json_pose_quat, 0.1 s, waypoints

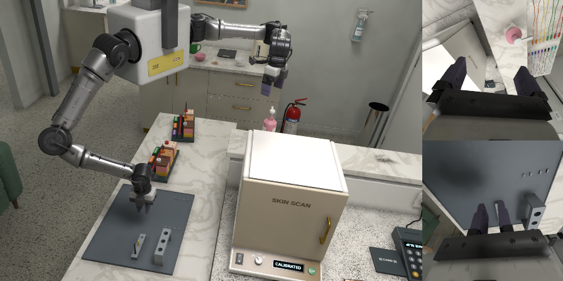R 267 -319 124, 0 1 -100, 87 49 0, 22. L 485 209 560, 0 0 -100, 0 100 0, 94. Base. Camera 1034 -961 1134, -48 68 -56, 78 62 7
{"right": {"position": [0.267, -0.319, 0.124], "rotation": [0.002, -0.506, -0.862, -0.003], "gripper": 0.022}, "left": {"position": [0.485, 0.209, 0.560], "rotation": [0.000, 0.000, -1.000, 0.000], "gripper": 0.094}, "base": [0.000, 0.000, 0.000]}

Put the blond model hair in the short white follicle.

{"right": {"position": [0.315, -0.388, 0.101], "rotation": [0.001, -0.507, -0.862, -0.002]}}
